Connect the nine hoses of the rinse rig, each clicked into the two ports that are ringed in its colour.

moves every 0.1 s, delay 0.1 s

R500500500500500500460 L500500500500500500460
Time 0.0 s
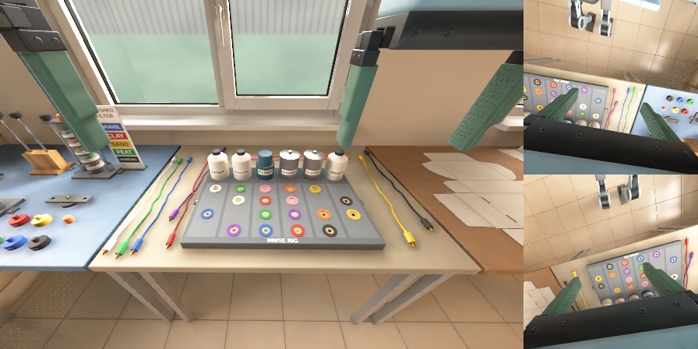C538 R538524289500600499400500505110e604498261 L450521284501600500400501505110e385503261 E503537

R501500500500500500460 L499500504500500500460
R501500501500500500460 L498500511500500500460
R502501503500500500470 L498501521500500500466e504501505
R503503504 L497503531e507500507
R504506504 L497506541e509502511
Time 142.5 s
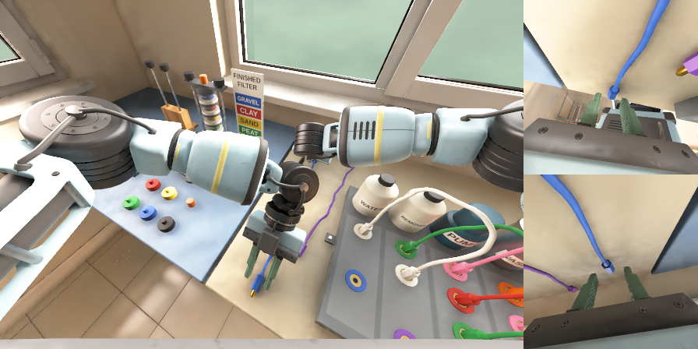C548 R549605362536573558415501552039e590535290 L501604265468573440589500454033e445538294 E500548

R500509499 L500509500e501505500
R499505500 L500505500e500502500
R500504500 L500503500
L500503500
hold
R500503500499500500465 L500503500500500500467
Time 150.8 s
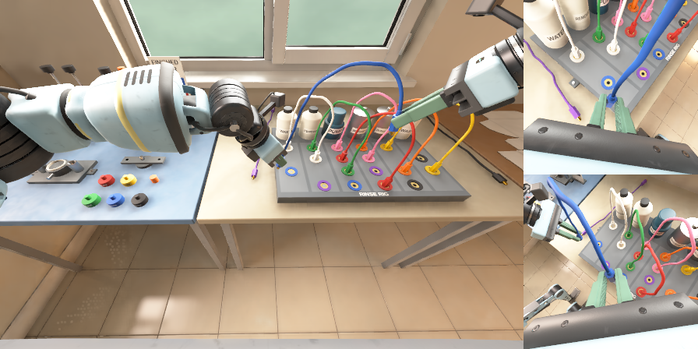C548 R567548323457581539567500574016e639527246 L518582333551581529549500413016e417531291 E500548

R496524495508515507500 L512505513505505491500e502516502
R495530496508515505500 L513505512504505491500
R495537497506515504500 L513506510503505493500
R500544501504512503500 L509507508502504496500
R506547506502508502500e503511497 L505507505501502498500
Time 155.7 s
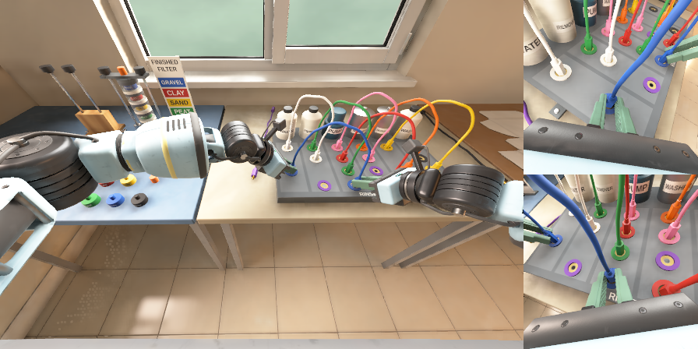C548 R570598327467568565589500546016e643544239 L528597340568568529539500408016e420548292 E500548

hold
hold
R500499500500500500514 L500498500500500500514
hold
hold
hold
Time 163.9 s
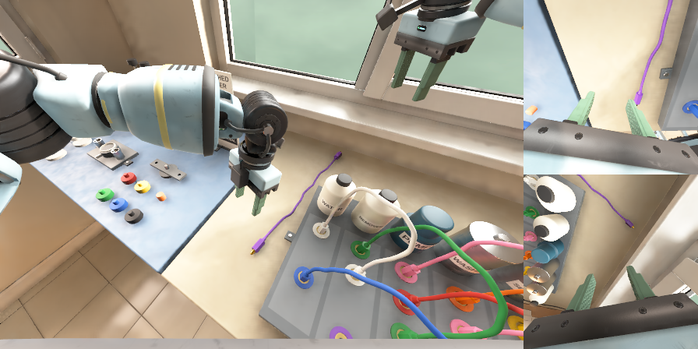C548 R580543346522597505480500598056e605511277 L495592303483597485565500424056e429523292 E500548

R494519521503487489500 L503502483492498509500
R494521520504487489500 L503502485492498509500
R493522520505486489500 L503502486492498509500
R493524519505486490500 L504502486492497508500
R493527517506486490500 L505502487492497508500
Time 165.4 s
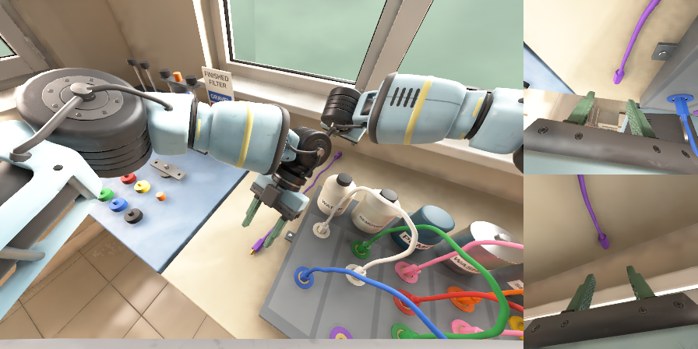C548 R571591368546574549427500569056e598530286 L500595286454573450574500432056e454530292 E500548

R500511500
R501505500
hold
hold
hold
R499505499500500500478 L501505499500500500478
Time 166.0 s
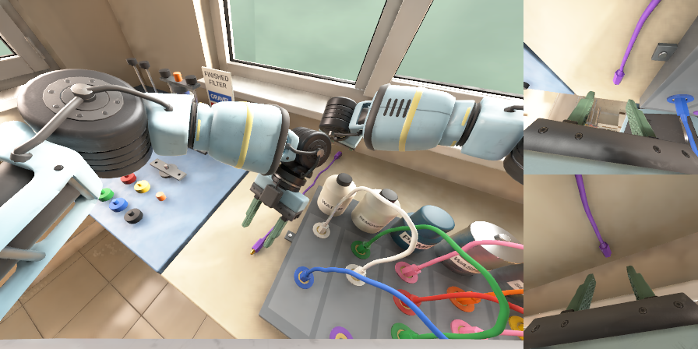C548 R571595368546574549427500569056e598533287 L500595286454574450574500432056e454530292 E500548

R498511499 L502511499
R498518498 L503517499
R498520498500499500500 L503519499
R498520498 L502519499500499501500
R499518499 L502517499
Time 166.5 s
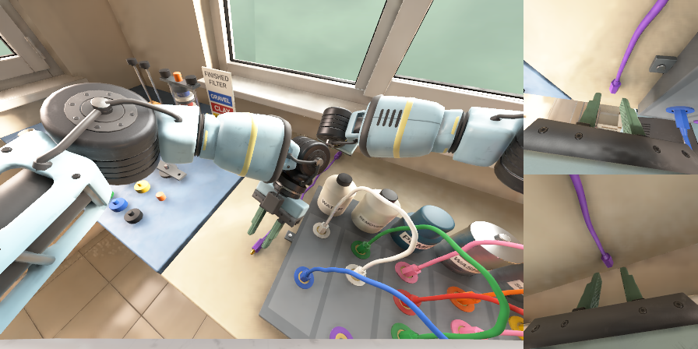C548 R570602367546574549427500568034e597536287 L501602285454573450574500433034e456534292 E500548

R500514500 L501513500
R500509500 L500509500
R499506500 L500505501
R500503500 L500503500
R500503500
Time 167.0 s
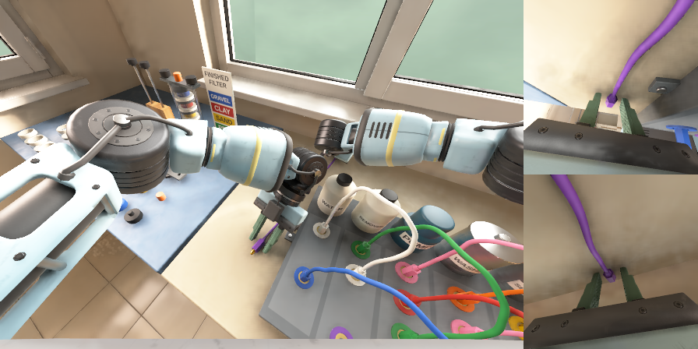C548 R570608367546574549427500568035e596540288 L501608285454573449574500433034e458538293 E500548

hold
R500503500499500500466 L500502500500500500466
hold
L499502501501500500500
hold
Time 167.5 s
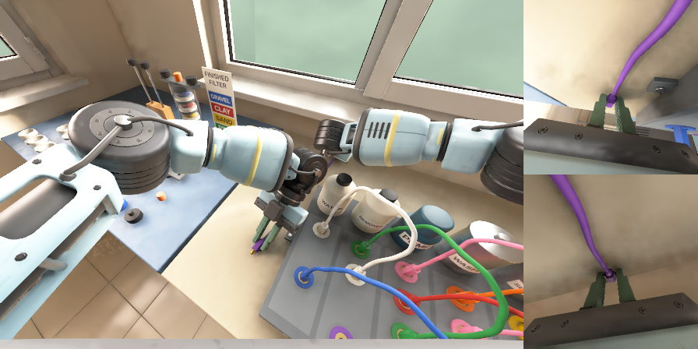C548 R570608367546574549427500568018e596540288 L502608285454573449574500433017e458538293 E500548

hold
hold
R501496500 L498497501
R501488500 L499491501
R500475500 L500480501
R499466498 L501472501
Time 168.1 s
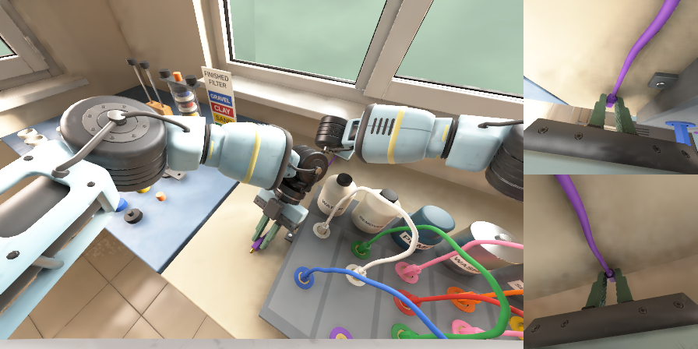C548 R570605367546574549427500568016e597539288 L502605285454573450574500433016e457537292 E500548

R498456497499500501500 L502465502501500499500
R497451496498501502500 L503461503502500498500
R496449494496502504500 L504459505504500496500e496466495
R496450492494503506500 L504459507506500494500e494459492
R498451491492506509500 L503460509508500492500e489460491
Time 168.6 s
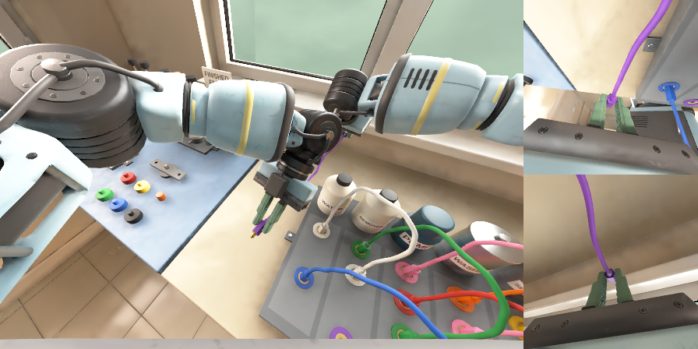C548 R569580365543578545428500569016e599527285 L503585287458578454574500433016e454524291 E500548

R499454490491510510500 L501462509509500491500e484465491
R499458489491512510500 L499466509510500491500e482471492
R499462488491512510500 L497470509510500492500
R501465487492513510500 L496473508509500492500
R501469487493514510500 L495474507509500492500e476487495
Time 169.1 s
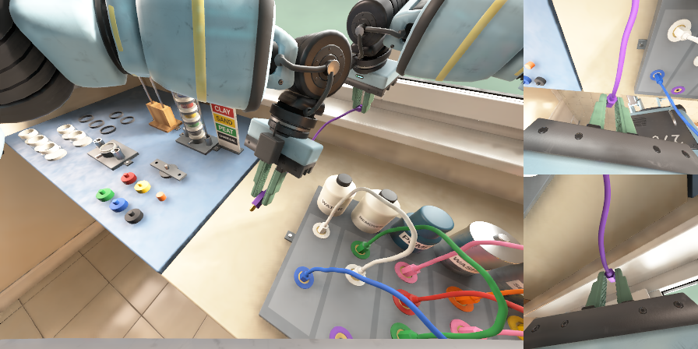C548 R568557359534591524443500582016e597517284 L503567292471590468574500433016e446507287 E500548

R500471487494514511500 L493476507509500492500
R500473487495513511500 L492479507509500492500
R501475486495513511500 L492480506509499492500
R501478486495513512500 L492482505509500492500
R500480486496513512500 L492484504509500492500
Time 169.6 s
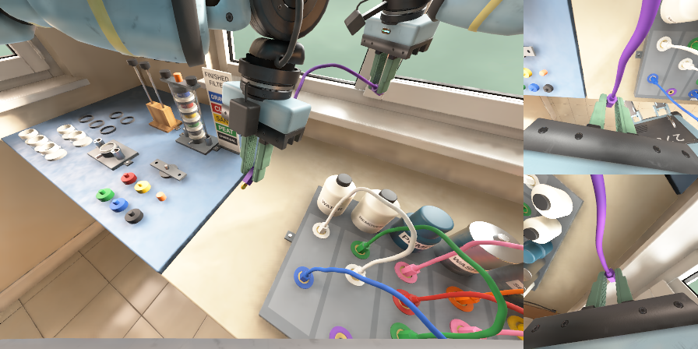C548 R568542351518598507465500594016e594511283 L499555296486598485575500434016e433500283 E500548

R500483486497514512500 L492486503509500492500e474498494
R500485485498514512500 L491488503509500492500e472505497
R499487486498513512500 L491490504509500492500e472509498
R499489486498513512500 L491491504509500492500e474506496
R498491486499513512500 L492493503509500492500e475509497
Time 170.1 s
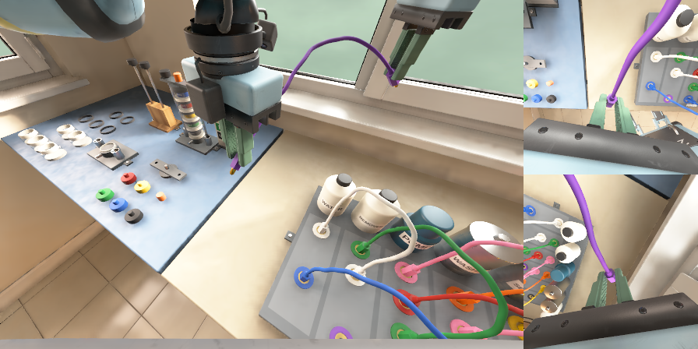C548 R568533344496600500490500600016e600509279 L494548298502600502575500434016e419499280 E500548

R498493486500513513500 L492495502509500492500e475513498
R498496486500513513500 L492498503509500492500e476511496
R498499488501512511500 L493499503509500493500e479508495
R498501490501510510500 L495500503507500494500e482505494
R499502492501508508500 L497501502506500495500
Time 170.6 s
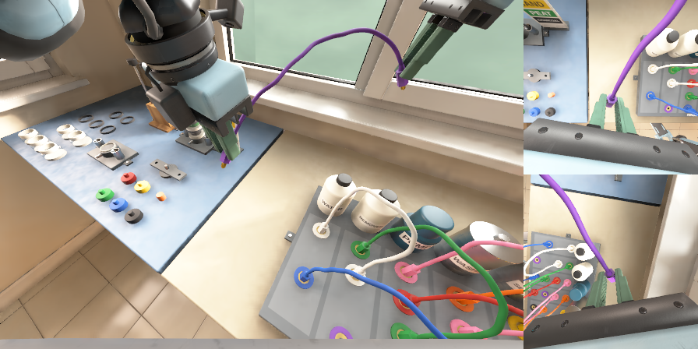C548 R567531337475597504514499599016e612512273 L490546299516597519575500434016e406504278 E500548

R499502494501507506500 L498501502505500496500
R499501496501505504500 L498501501503500497500
R499501498500503503500 L498501501502500498500
R500501499500501502500
hold
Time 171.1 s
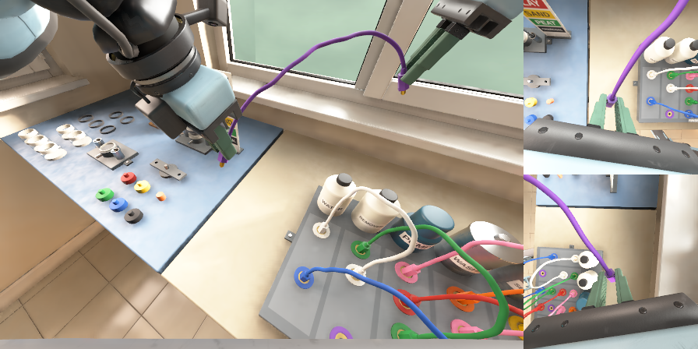C548 R567532334467594508524500597016e618516269 L489546300522594525575500434016e400506276 E500548

hold
hold
B497501497
B489503488
B478506476
B466510464
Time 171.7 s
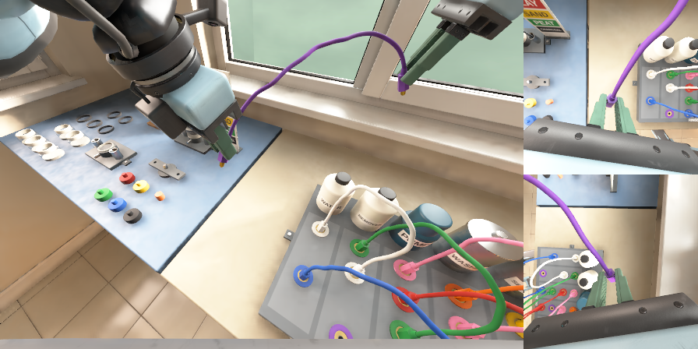C548 R567532334467594508524500597016e619516268 L489546300522594525575500434016e400505275 E500548

B456513453
B448516444
B442518438
B439519434
B439519433
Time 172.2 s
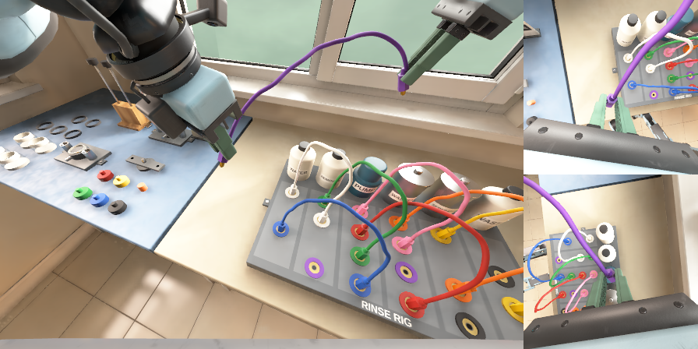C548 R567532334466594508524500597016e619516269 L489546300522594525575500434016e400505276 E500548

B441519435
B444518439
B450515445
B458512454
B468509465
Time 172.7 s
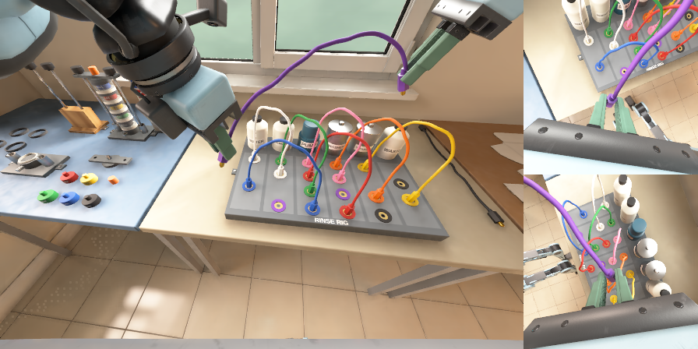C548 R567531334466594509524500597016e619516269 L489546300522594525575500434016e401506277 E500548

B479506477
B491503489
hold
hold
hold
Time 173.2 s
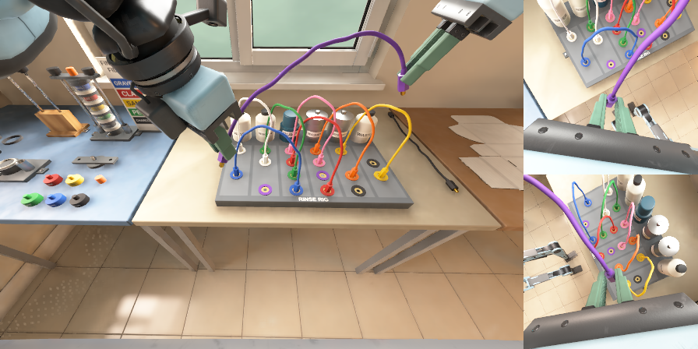C548 R567532334467594509524500597016e619516269 L489546300522594525575500434016e400506276 E500548

hold
hold
hold
hold
R500501498500502502500 L499501500501500499500
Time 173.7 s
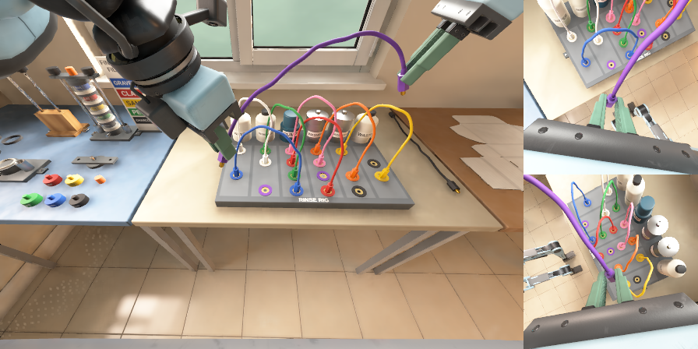C548 R567532334467594508524500597016e619516269 L489546300522594525575500434016e400506276 E500548

R499502496501504503500 L499502501503500498500
R498505494502506506500 L499503502505500496500
R498507493502508508500 L498505503506500494500
R498511492503511510500 L498508504507500493500
R496514491505513511500 L499511505509500492500
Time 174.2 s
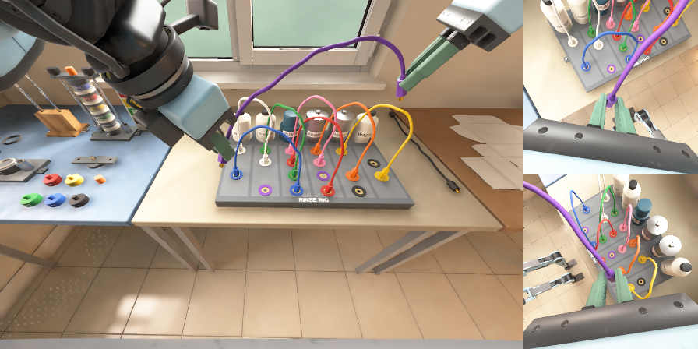C548 R566534332460591514532500595016e624519265 L488547301527591531575500434016e397508275 E500548

R496518491505513512500 L501513505509500492500
R496520491506513512500 L502515506509500492500
R495524492506513511500 L503517507510500492500
R494527493506513510500 L505520507510500492500
R494532493507514510500 L507524508509499492500
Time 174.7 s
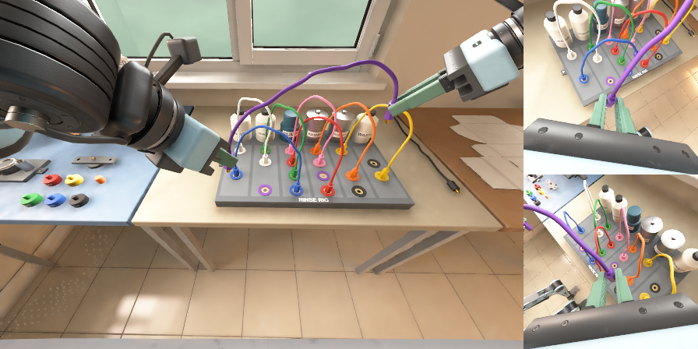C548 R564544327448579534555500584016e637530251 L489555304540579546575500434016e389516273 E500548

R495538493507514509500 L509528509508500493500e497523506
R494544495505511506500 L512532513506500495500e506521510
R493547500503508503500 L515535517504500497500
R490548509501505501500 L517535520
R486546516e492509519 L517533521
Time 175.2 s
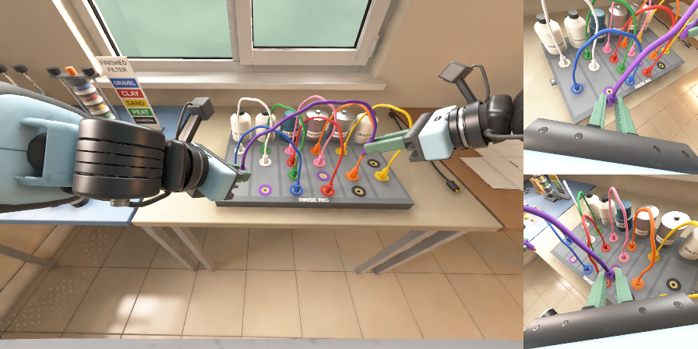C548 R561565325449568553572500569016e643539240 L495571310548568555575500434016e391528278 E500548

R484539519500501500500e490507523 L516529520
R485531519 L514524518
R487524515 L512517514e514509508
R490519512 L510513511e512506506
R493513509 L507509508
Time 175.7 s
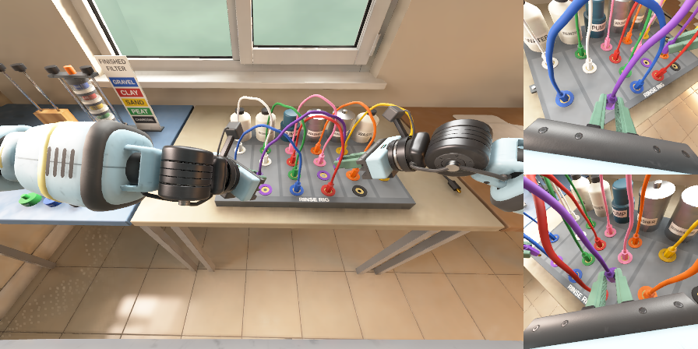C548 R553585333450567554574500568016e638543251 L503585320548568555575500434016e400537285 E500548

R495509506 L504507505
R497504503 L502503503
hold
hold
hold
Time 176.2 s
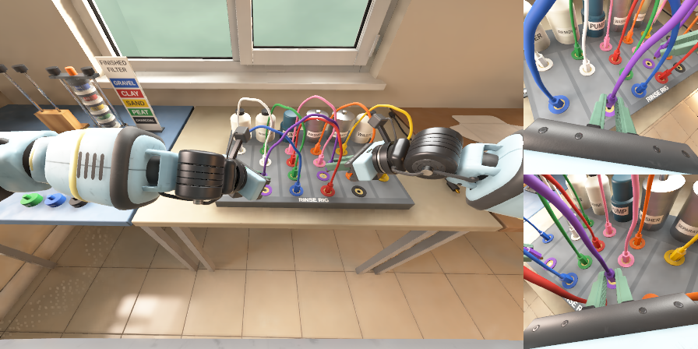C548 R550590336450567554574500568016e636545255 L505588323548568555575500434016e402540286 E500548

hold
R499502501499500500500 L500503499
R497505502499500501500 L502506499
R496509502498500501500 L503509499
R497510501 L502510499
R498509500 L501510499500500501500
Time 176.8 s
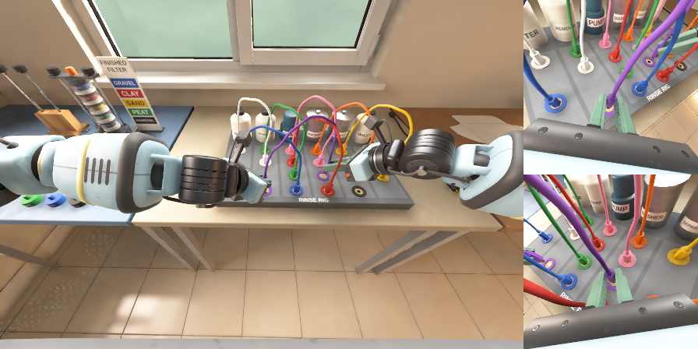C548 R549592337449568553574502568016e635546256 L506591323548568555575500434016e403542286 E500548

R499508500 L501509500
R500507500 L501507500
R501506500 L500506500
R500504500 L499505500
R500504500499500500500 L499504500e500499500
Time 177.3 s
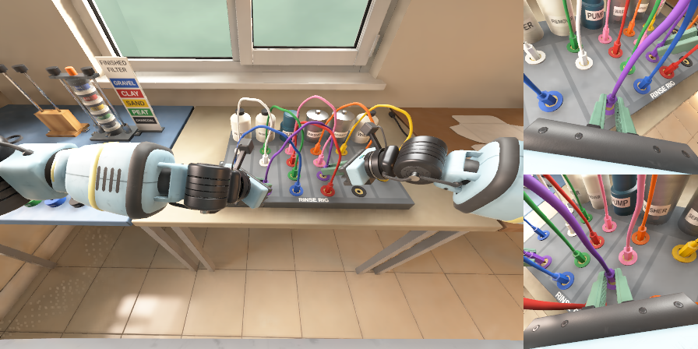C548 R549596337449568553574502568016e634547257 L506595322548568556575501434016e404545287 E500548

L500504500
hold
hold
R501507500 L499507500
R501511500 L499510499
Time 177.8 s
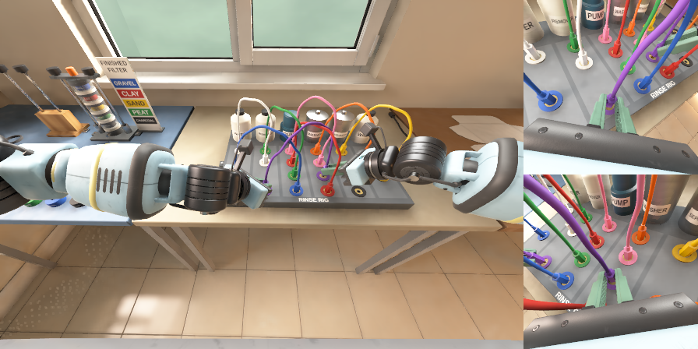C548 R549596337449568553574503568016e634548257 L506595323548568556576501434016e404544287 E500548

R501514500 L499513499
R502517500 L498514499
R502518499 L498517499
R502522499 L498520499
R502525499 L498523499
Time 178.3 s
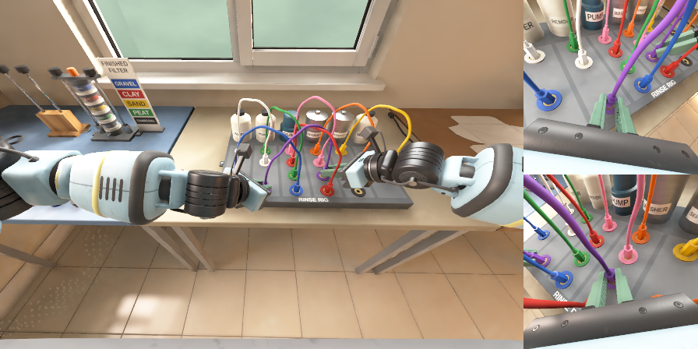C548 R549597338448565555573502568016e635549257 L506597323549565558575501434016e403547287 E500548

R502527499 L498525499
R502524499 L498524499
hold
hold
R502517500 L499515499
R501509501 L499509500e504492503
